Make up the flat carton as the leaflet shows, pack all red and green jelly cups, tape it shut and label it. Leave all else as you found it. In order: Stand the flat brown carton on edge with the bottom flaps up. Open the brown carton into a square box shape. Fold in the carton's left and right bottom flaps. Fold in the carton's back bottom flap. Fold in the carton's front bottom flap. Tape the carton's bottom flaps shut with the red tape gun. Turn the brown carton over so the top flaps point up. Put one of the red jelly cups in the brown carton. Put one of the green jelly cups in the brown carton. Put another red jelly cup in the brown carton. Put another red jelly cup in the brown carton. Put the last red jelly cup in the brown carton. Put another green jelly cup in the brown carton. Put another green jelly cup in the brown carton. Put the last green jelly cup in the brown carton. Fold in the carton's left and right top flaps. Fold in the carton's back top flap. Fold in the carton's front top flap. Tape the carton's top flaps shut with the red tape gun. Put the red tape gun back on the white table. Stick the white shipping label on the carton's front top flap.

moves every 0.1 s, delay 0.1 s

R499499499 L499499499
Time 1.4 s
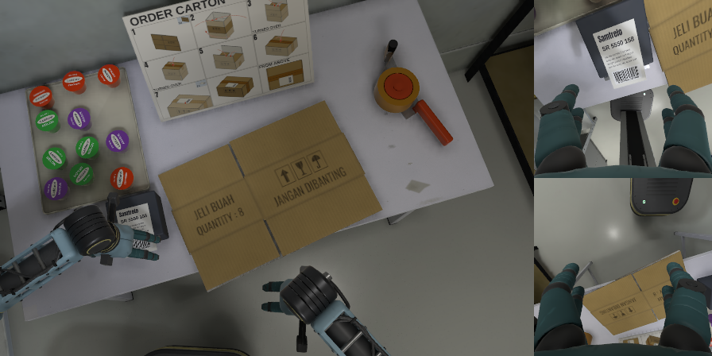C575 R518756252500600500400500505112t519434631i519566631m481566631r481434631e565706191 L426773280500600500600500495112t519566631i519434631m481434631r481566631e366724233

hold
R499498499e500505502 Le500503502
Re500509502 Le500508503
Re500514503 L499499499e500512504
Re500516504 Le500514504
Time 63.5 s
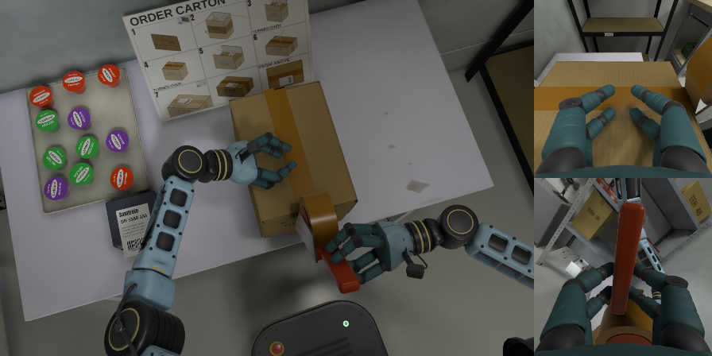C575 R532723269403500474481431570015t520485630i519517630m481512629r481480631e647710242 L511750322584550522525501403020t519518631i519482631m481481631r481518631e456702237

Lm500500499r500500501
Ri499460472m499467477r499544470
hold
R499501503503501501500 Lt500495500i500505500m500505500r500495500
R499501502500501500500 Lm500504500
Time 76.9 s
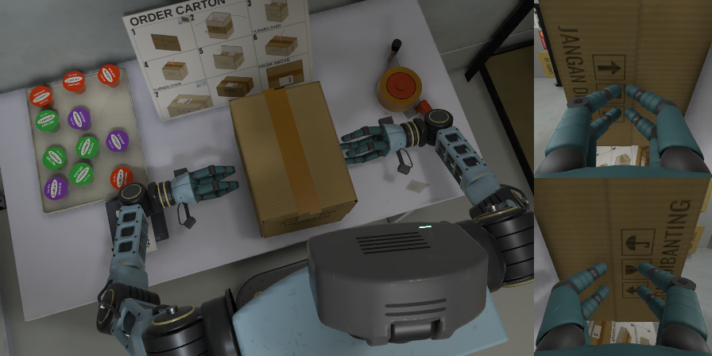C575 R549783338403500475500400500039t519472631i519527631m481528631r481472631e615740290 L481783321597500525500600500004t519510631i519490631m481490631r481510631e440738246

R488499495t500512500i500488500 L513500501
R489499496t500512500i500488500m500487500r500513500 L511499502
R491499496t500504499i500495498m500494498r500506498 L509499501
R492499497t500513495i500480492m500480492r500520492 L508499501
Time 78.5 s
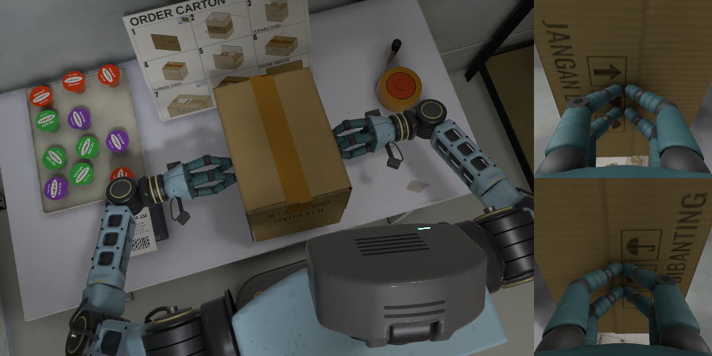C575 R538762334403501474492404526000t519493629i519504629m481506629r481494629e625736285 L481762319597501526506596474003t519510631i519491631m481491631r481510631e429732234

R498499498436500483500t500502500i500496499m500494498r500506498 L504498500436500482500e490490507
R497499498433501482500t500504498i500493496m500491496r500508496 L504499499433501481500r500501500e493493506
R497499498432501482500t500503499i500494498m500493497r500507497 L504499499433500481500e496496505
R497499498432501482500t500502500i500496499m500495498r500505498 L504499499433500481500i500498501m500498501e500500503
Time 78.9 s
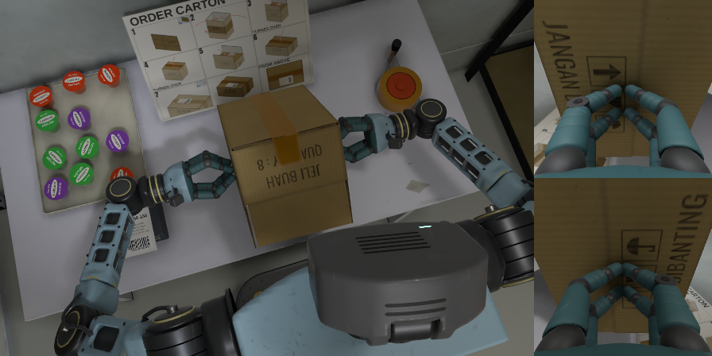C575 R538762334403501474477451584000t519493629i519505629m481506630r481494629e628732288 L481762319597500526523548415004t519510631i519490631m481490631r481510631e426729235

R497499498432500483500i500497499m500496498r500504498 L504499499433500482500e500500502
R497499498432500483500t500501500i500498499 L504499499433501481500e502501502
R497499498432501482500i500499499m500498499r500502499e503494508 L504499500432501481500e500500503
R497499498432501481500t500499501i500500499m500499500r500501500e501498503 L504498500432500482500m500497502e500500502
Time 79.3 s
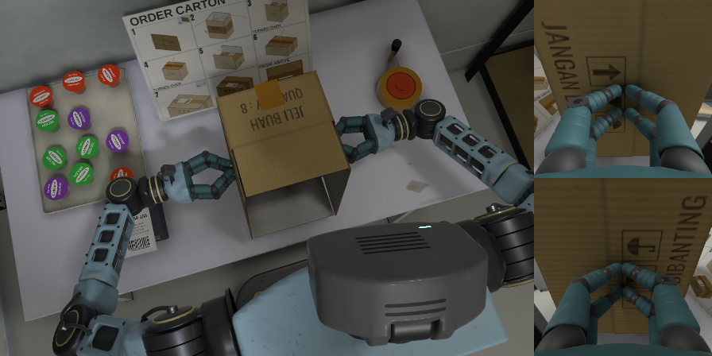C575 R538762334403500474475532592000t519493629i519506629m481506629r481494629e630729292 L481762319597500526524468408004t519510631i519490631m481491630r481510631e426729236

R498499498433500481500i500501500m500499500 L504499500432500482500e500501501
R497499498433500482500i500499500e499501501 L504499499434500482500i500498501e500501501
R497499498438500483500 L504499499438500483500e502502501
R496502498445500485500e496504498 L503501499445500485500i500498501e502502502
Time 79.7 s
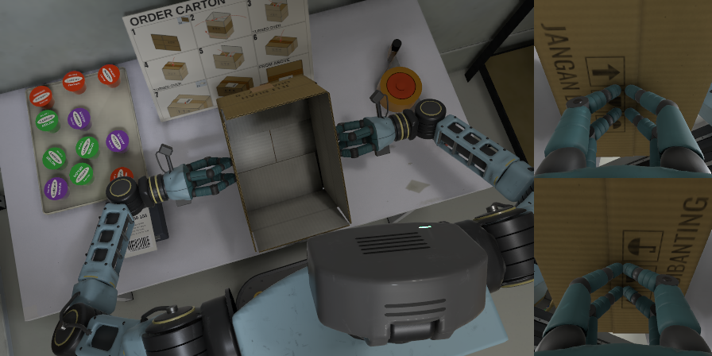C575 R538762334403500474489591541000t519493630i519507630m481507630r481493630e631728292 L481762319597500526511409459005t519510631i519489631m481490631r481510631e426729236

R493514496459500487500i500499500m500499500r500501500 L500512497458500490500
R488529494472500489500t500498501i500501500m500501500r500499500 L495527495471499495500
R484542493486500490500 L491542494483499501500i500499501
R483549492495500491500i500501501 L490549493491499505500
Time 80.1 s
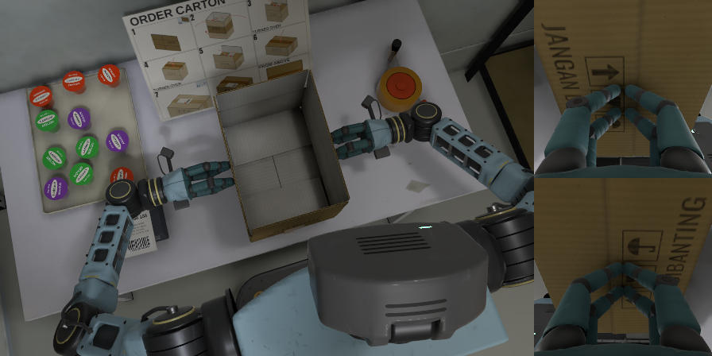C575 R536770333404503474503600503000t519493630i519508630m481508630r481493630e627731293 L479770318596504526504400499005t519510631i519489632m481489632r481510631e427730237

R486546493500500491500m500501500r500498501 L492546494496499507500m500498501r500500501
R489538494502499493500i500499500m500499500r500500501 L496538495498500506500r500500501
R493527496502499495500 L499527498499500504500i500501500r500501501
R496519497 L502519499i500502499m500500499
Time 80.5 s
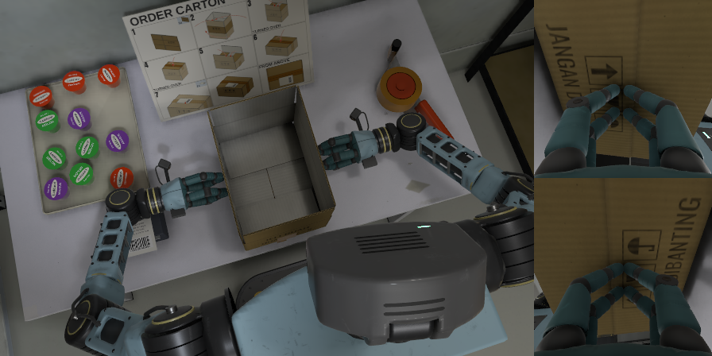C575 R532784332404511473511599503000t519494629i519508630m481509630r481494629e620735293 L476784316596511526510401503004t519508630i519488632m481488632r481507630e430733240

R497511498m500499500r500498501 L503511500t500503502m500501499r500504502
Lm500502499
Ri500501500r500498501 L504502500500500501500t500503502r500504502
Rt500497501m500500499r500498501 L504501500
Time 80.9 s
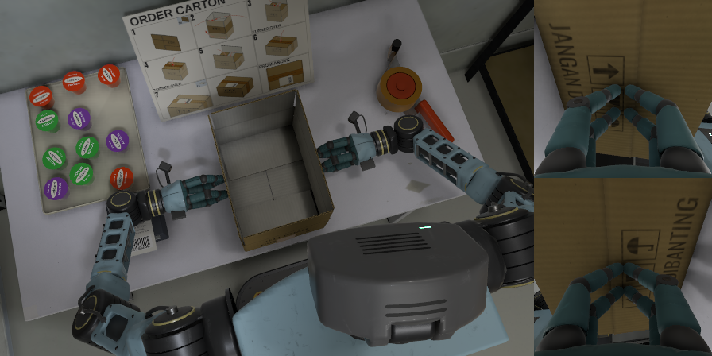C575 R532787332404512473511599504000t519493630i519508630m481508631r481493630e619736294 L475787316596512527511401503004t519510631i519490631m481489632r481510631e432734242

Rm500501500 Lr500503501
R497501498 Lt500508501i500494500m500495500r500509501
R501501499i500501500r500497501 L501500499t500522500i500483500m500483500r500523500
R505500500t500496501i500503500m500503500r500496501 L496499498t500536499i500471500m500472500r500539498
R510497502t500495502i500504501m500504501r500495502 L490496497t500539497m500475500r500541496
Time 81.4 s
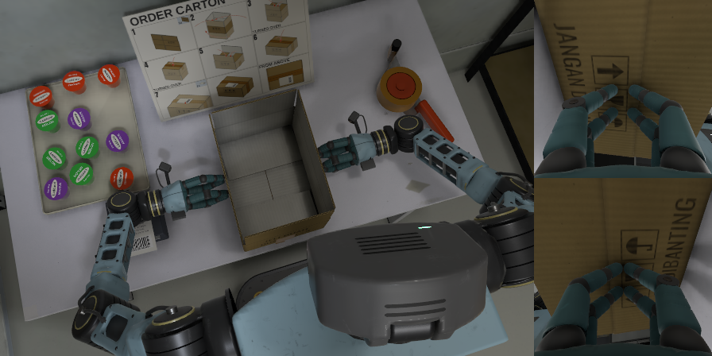C575 R533787332404512473512599504003t519491630i519510630m481509630r481491630e619736294 L475787316596512526511401503035t519528632i519477632m481477632r481526632e432734241

R517491504501500500500r500495501 L484491495500500501500t500530495m500483499r500525497
R530478508507498501500 L478476492497498506500t500517495r500503500
R541465511514496502500i500501500 L473462488493496512500t500498500r500493502e461461467
R544456512523493503500 L471462479489494518500t500487503r500491502
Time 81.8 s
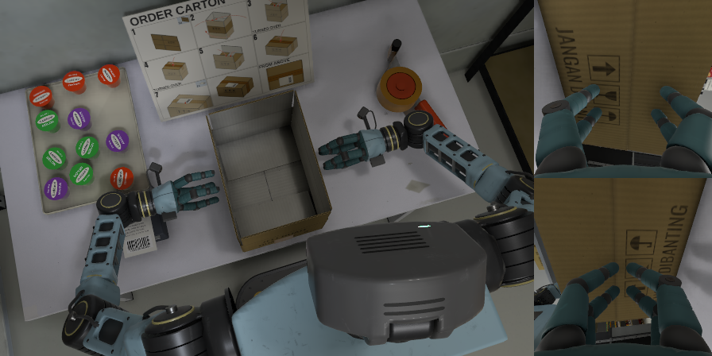C575 R543779335405514472511599514009t519487631i519513631m481513631r481487631e625732293 L466779314593522528520402509077t519554628i519461631m481460631r481544630e425728235

R538453510531491504500 L474473469487493522500t500485504
R526454508539488506500e527472503 L477489460486491524500t500490502
R516455507544486507500 L479499455485491526500t500495501
R510456506548485507500 L480505453484491527500
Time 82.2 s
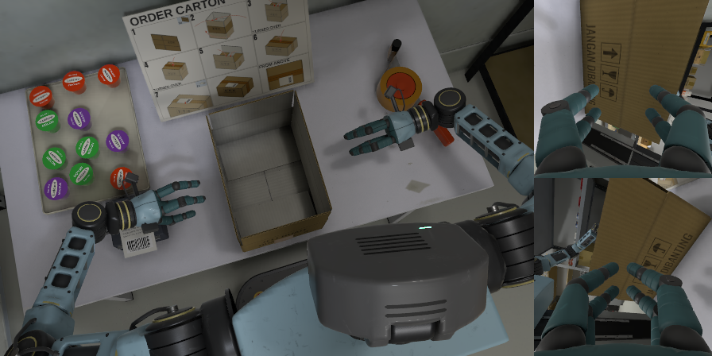C575 R552764338408523468500582557010t519487632i519513631m481513631r481487631e636722294 L458776300579553531545415528064t519541631i519461631m481460631r481541631e412706222

R508456505549485507500 L480507452483491527500
R508457504550485507500 L480507451483491528500
R508457504549485507500 L480507451483491528500
R508457504549485507500 L480507452483491528500
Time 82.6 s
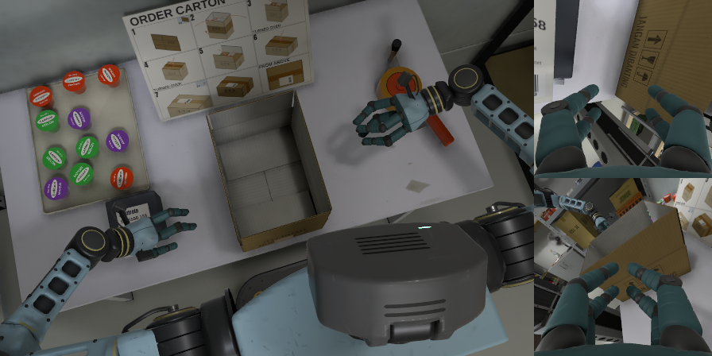C575 R555751340411534468484543589010t519487632i519513631m481513631r481487631e642714294 L451779286557578526563438547064t519540631i519460631m481460631r481541631e408682218

R507459503547486507500 L481507452483491527500
R505471502533490505500 L481508453484491527500
R502485500517494503500 L481508456484491527500
L483507465487492522500
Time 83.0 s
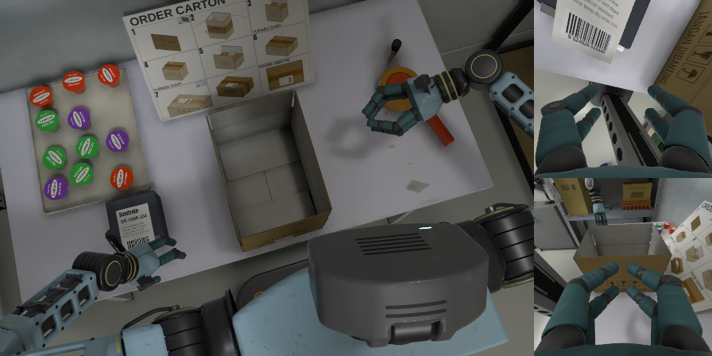C575 R557740341413542473471500596010t519487632i519513631m481513631r481487631e646707292 L444782269527595514572471563064t519540631i519460631m481460631r481541631e408669219

L485505476491494517500
L488504482493496513500e501507493
L489503484494496511500e502511486
Re501497501 L490503484494496510500e503517478
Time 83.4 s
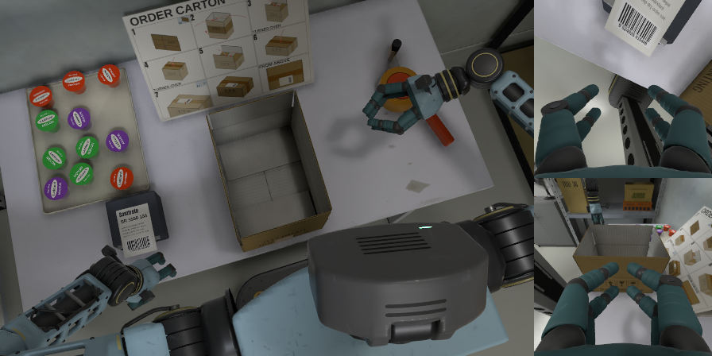C575 R556740341413541473470500595010t519487632i519513631m481513631r481487631e646708292 L439784262508600505571490569064t519540631i519460631m481460631r481541631e409670217

L494503486495497509500e504521478
Le503517485
hold
L500500499499500501500
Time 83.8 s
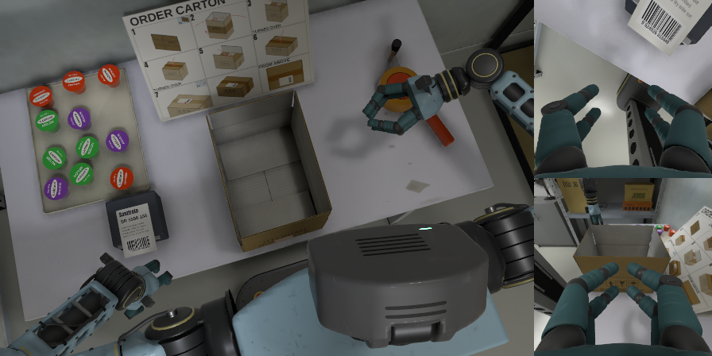C575 R556740341413541473470500595010t519487632i519513631m481513631r481487631e646707293 L437784258501600501570499572064t519540631i519460631m481460631r481541631e410675212

L500500499
hold
B500501499
B500505492
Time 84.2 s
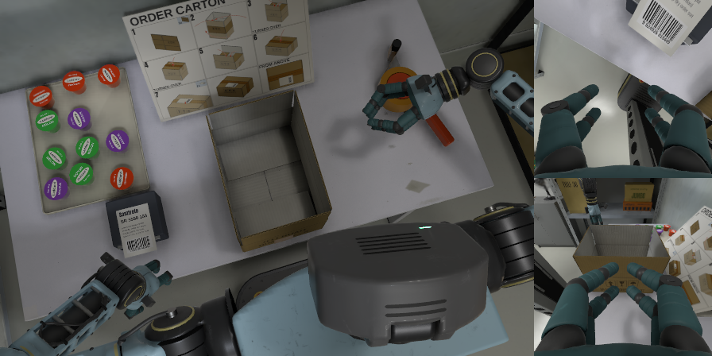C575 R556740341413541473470500595010t519487632i519513631m481513631r481487631e646707292 L437784258500600501570499572064t519540631i519460631m481460631r481541631e409675212

B500512481
B501520469
B501528458
B501534447
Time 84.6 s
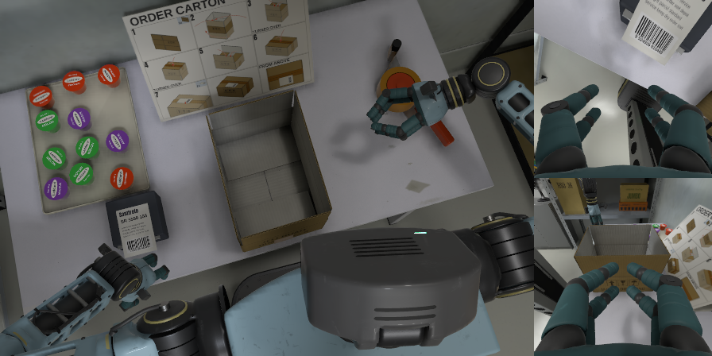C575 R558740337411541480478500598010t519487632i519513631m481513631r481487631e643707282 L433784264500600501575500566064t519540631i519460631m481460631r481541631e401675220

B502540438
B503545430
B504549425
B504551421
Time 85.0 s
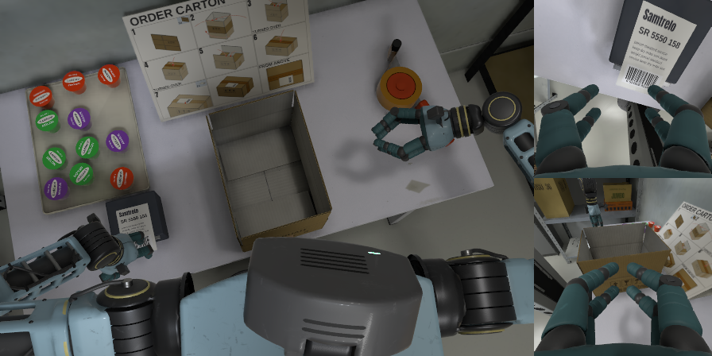C575 R560740327409541498497500600010t519487632i519513631m481513631r481487631e633707256 L423784280500600501587500550064t519540631i519460631m481460631r481541631e383675243

B504552419
B504552418
B504550420
B503548424
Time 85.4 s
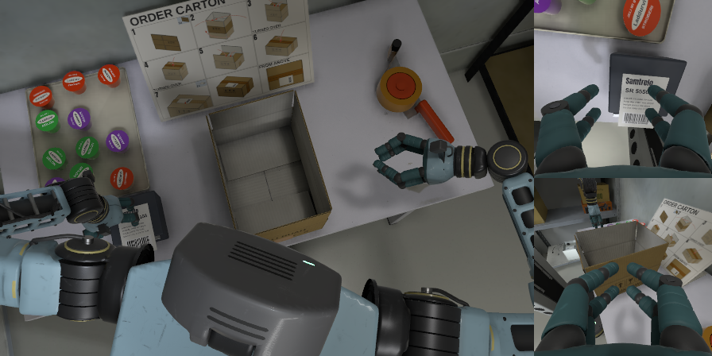C575 R560740315411541519521500598010t519487632i519513631m481513631r481487631e614707229 L415784301501600500596499528064t519540631i519460631m481460631r481541631e368675274

B503545430
B502541438
B502535446
B501528456
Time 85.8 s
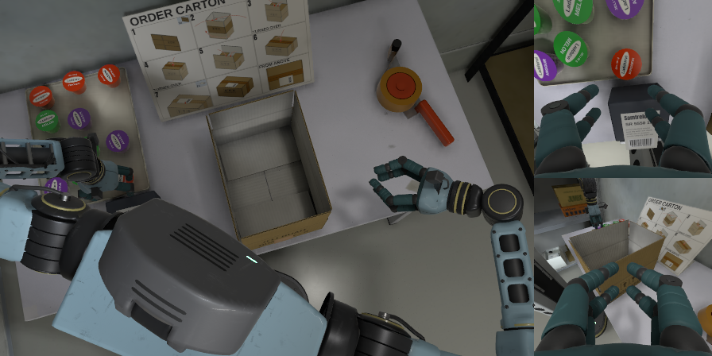C575 R557740306416541535539500592010t519487632i519513631m481513631r481487631e595707212 L412785319501600500599499510064t519540631i519460631m481460631r481541631e362675301

B501520467
B500513479
hold
hold
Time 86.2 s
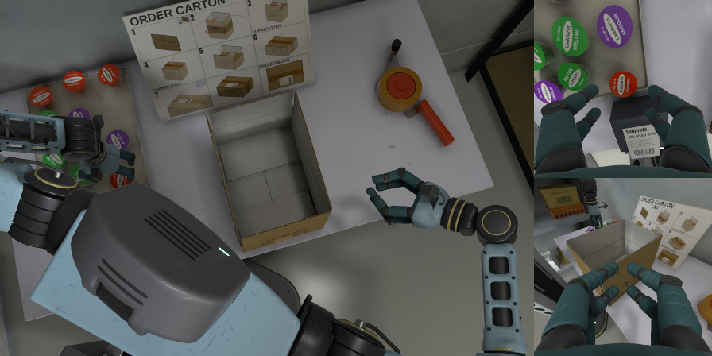C575 R556740303419541541545500589010t519487632i519513631m481513631r481487631e587707206 L413785326501600500600499503064t519540631i519460631m481460631r481541631e361675311

hold
L501511500500501500500t500497500i500504500m500505500r500495500 B500501499
L501523503500502500500t500488499i500518498m500519498r500482498
L500531504500503500500t500496500i500507500m500507500r500493500
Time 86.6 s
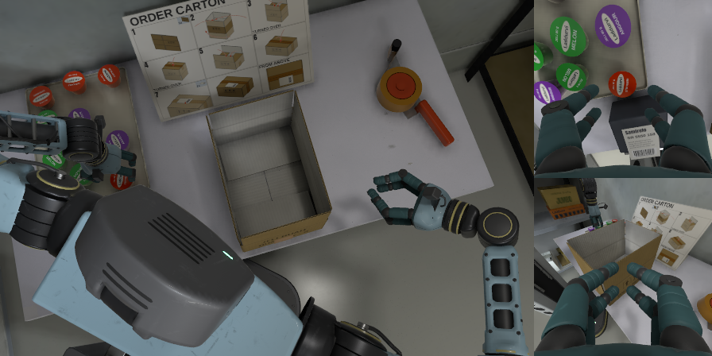C575 R557740303418541541545500589010t519487632i519513631m481513631r481487631e587707206 L413788326500600500600500502056t519537631i519464631m481464631r481536631e361678313

L500530504500503501500t500486498i500521496m500521496r500479496
L501521502t500504500i500493500m500492500r500507500
L501513501500502500500m500491501r500508501
hold
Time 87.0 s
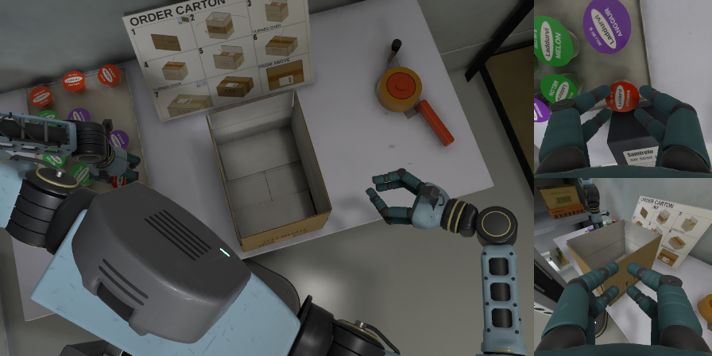C575 R556740303419541541545500589010t519487632i519513631m481513631r481487631e587707206 L414796328500600500600500499047t519533631i519470630m481470630r481530630e363685316

Li500493501
hold
Lm500499500
hold
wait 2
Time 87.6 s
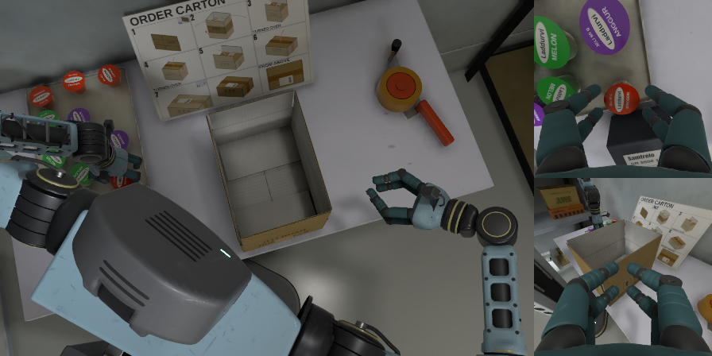C575 R556740303419541541545500589010t519487632i519513631m481513631r481487631e587707206 L414797328500600500600500498057t519536631i519463631m481463631r481537631e363685316

L500500499
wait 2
L499515496501505500500t500488501i500512500m500512500r500488500
L499528495501509501500
L499527495t500496500i500504500m500504500r500496500
Lt500499499i500505499m500506499r500495499
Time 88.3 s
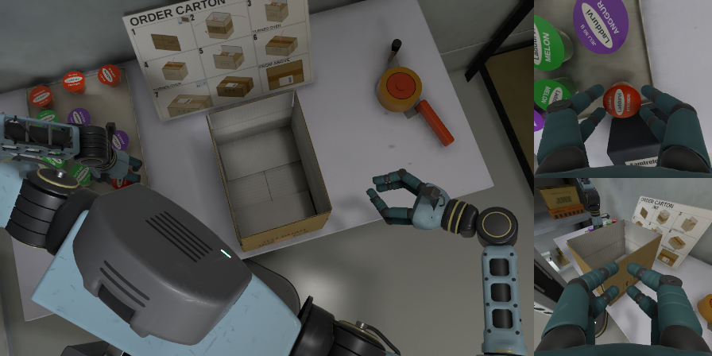C575 R557740303419541541545500589010t519487632i519513631m481513631r481487631e587707206 L413803327499600500600501491039t519527632i519472631m481470632r481529632e364691317

Lt500492498i500512497m500514497r500487497
L499499499t500490498i500514497m500515497r500485497
L499496499t500498500i500501500m500500501r500499500
L500490499t500500499i500502500m500503499r500496499
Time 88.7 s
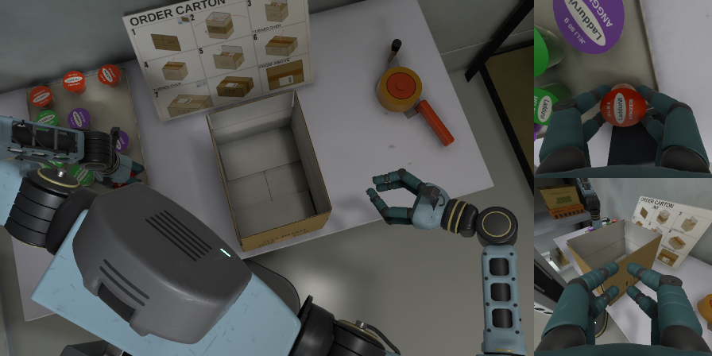C575 R556740303419541541545500589010t519487632i519513631m481513631r481487631e587707206 L413804326499600500600501491031t519524630i519476630m481476631r481524631e365691317

L500474499t500498499i500506498m500507498r500493498
L502456502500502499500i500506498m500507498r500493498
L507445515500507500500t500497500i500507498m500508498r500492498
L515443529500514500500t500495499i500509498m500510497r500489497
